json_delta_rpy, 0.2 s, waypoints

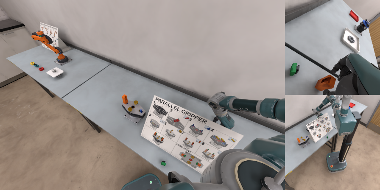R 223 -590 871, 1 1 -100, -83 -55 -1, 25, tips 15 19 124, 15 75 125, 6 43 74, -10 40 66, -22 39 60. Base. Camera 124 -35 1517, 61 -23 -76, -36 -93 0

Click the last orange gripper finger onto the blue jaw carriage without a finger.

{"arm": {"position": {"x": -0.7, "y": 0.6, "z": -6.8}, "rotation": {"roll": 0.0, "pitch": -0.1, "yaw": 0.0}, "thumb": {"thumb_x": 0.0, "thumb_y": 0.1, "thumb_z": 0.0}, "index": {"index_x": 0.0, "index_y": -0.1, "index_z": 0.0}, "middle": {"middle_x": 0.0, "middle_y": 0.0, "middle_z": 0.1}, "ring": {"ring_x": 0.0, "ring_y": 0.1, "ring_z": 0.2}, "little": {"little_x": 0.2, "little_y": 0.0, "little_z": 0.0}}}
